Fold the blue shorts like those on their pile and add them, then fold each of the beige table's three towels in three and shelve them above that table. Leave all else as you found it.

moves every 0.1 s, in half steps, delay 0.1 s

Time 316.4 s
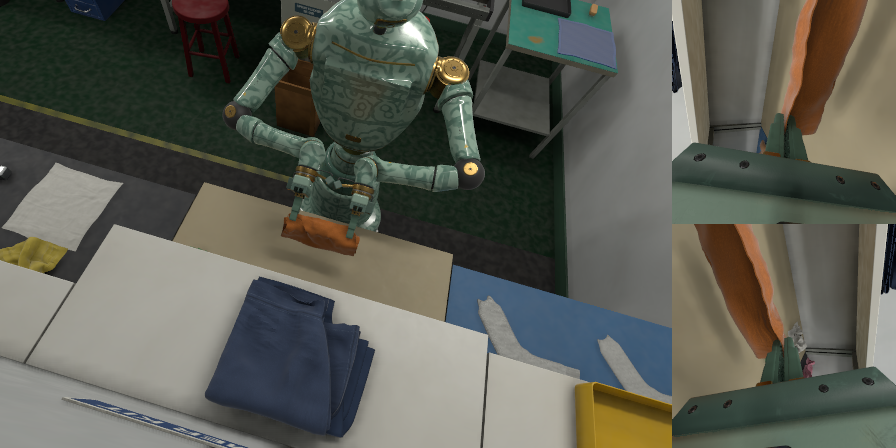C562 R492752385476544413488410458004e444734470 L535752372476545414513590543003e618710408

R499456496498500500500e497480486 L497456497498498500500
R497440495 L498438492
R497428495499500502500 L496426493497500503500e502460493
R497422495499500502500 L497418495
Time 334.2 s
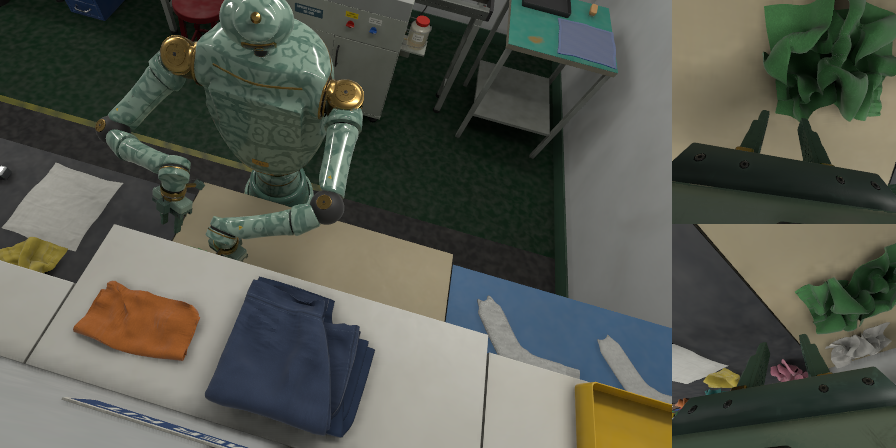C562 R397769383476590465583500444043e354733446 L444785361497600495417500556041e515710375

hold
hold
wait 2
R502498500 L500498500
hold
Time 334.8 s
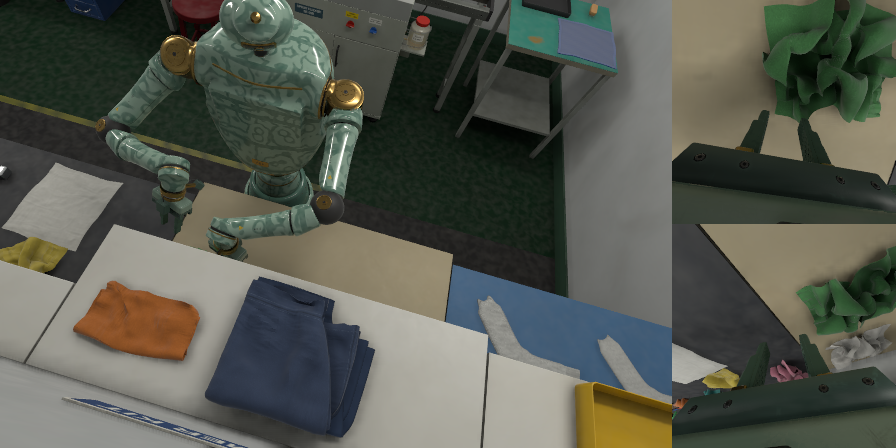C562 R397769384476591465583500444043e354733446 L444785361496600495417500556041e516711375

R500498500
hold
hold
L498504500500498500500
L498510499
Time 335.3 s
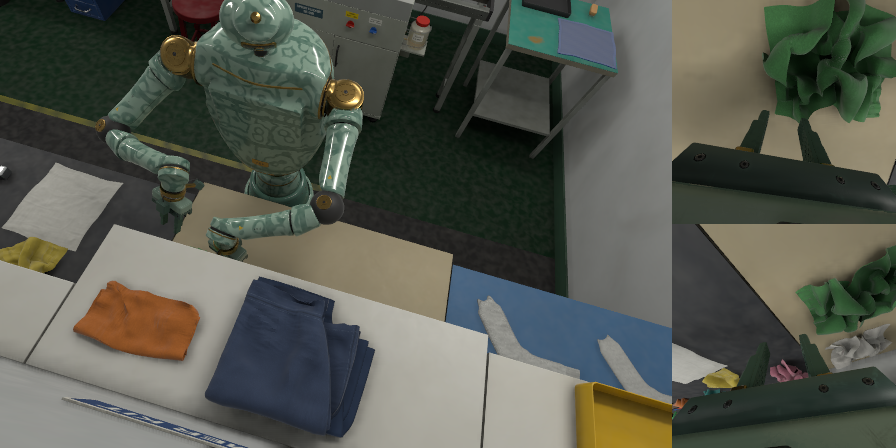C562 R397769383476591465583500444043e354733446 L444785361496600495417500556041e516711375

L498518499501496498500
L498524499501496498500
L498526499501496498500
L498526499503496497500
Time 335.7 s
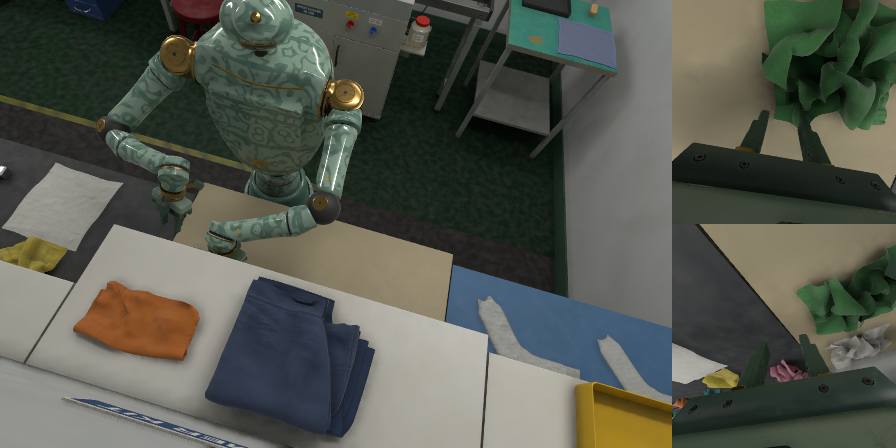C562 R397769383476591465583500444043e354733446 L444789360497600496415500553041e513713376

L498526499
L498522499502500500500
L500516500
L500512502
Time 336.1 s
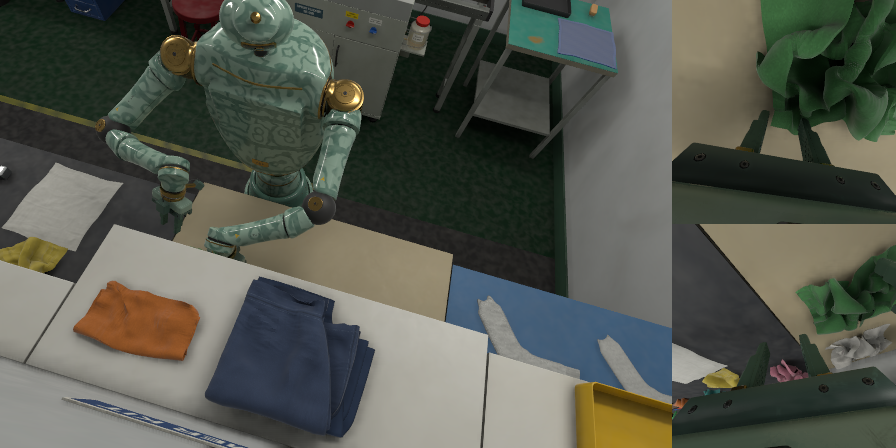C562 R397769383476591465583500444043e354733446 L443794360499600498415500552041e511716377

hold
hold
L502510501501500498500
hold
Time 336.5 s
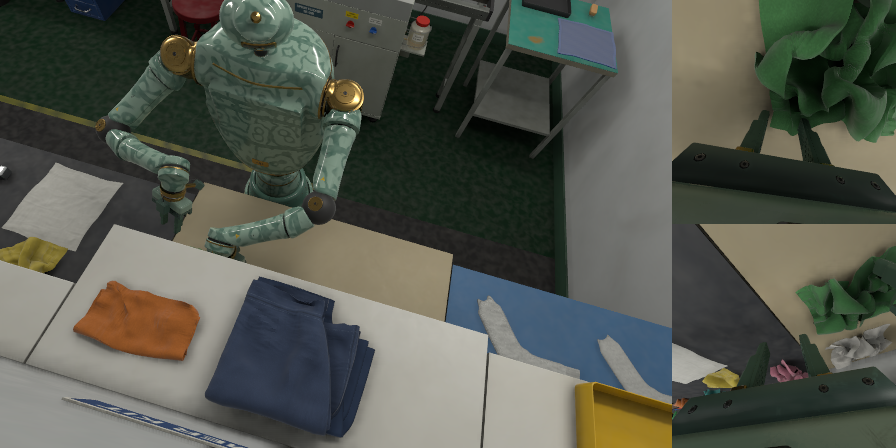C562 R397769383476591465583500444043e354733446 L443795359498600498415499552041e510717378

hold
hold
hold
hold
L500500500
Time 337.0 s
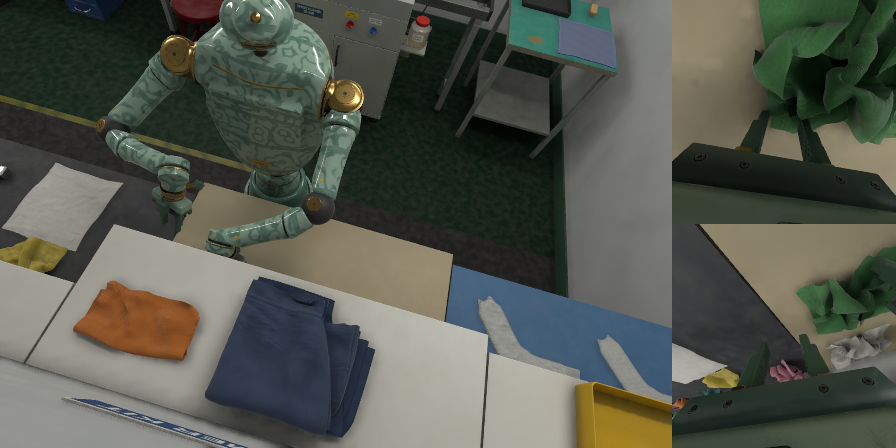C562 R397769383476591465583500444043e354733446 L443796360499600498415500552041e510718378

L500504500
hold
L502504501
L502506500
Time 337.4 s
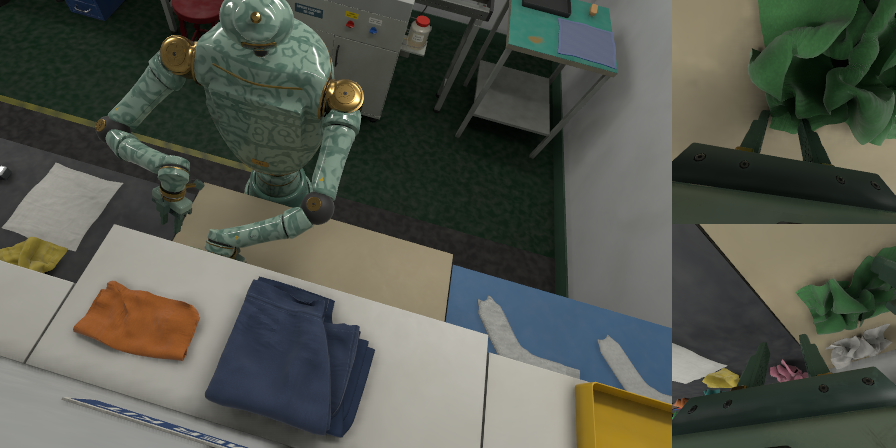C562 R397769383476591465583500444043e354733446 L443796360499600498415500552041e510718378

hold
hold
L500504500
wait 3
L500504502498500499493
hold
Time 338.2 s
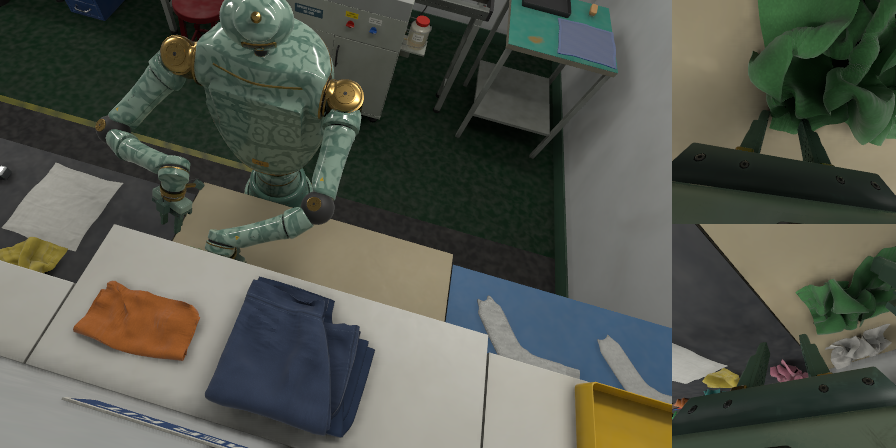C562 R397769383476591465583500444043e354733446 L443797360499600499415500552041e510718378

L499504502500500500490
L499504502500500500490
L497504503500500500490
L499504502500500498490
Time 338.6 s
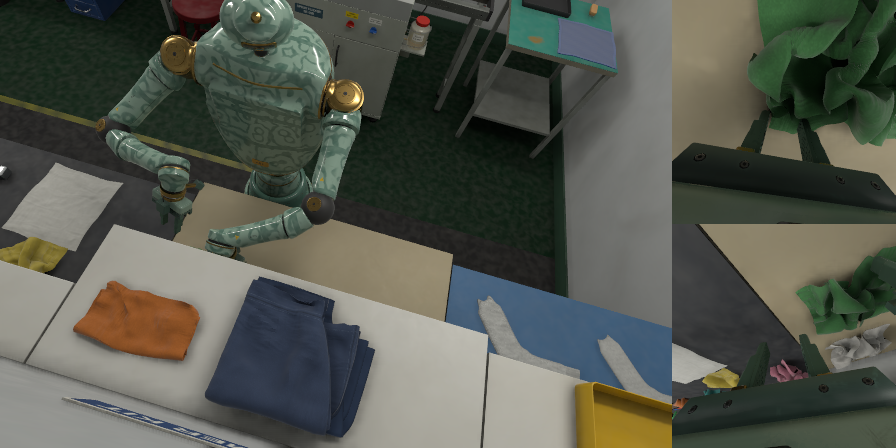C562 R397769383476591465583500444043e354733446 L443797360498600498415500552031e510718378

L499504502500500498490
L499504502500500498490
L499504502500500500490
L500504502500500500497
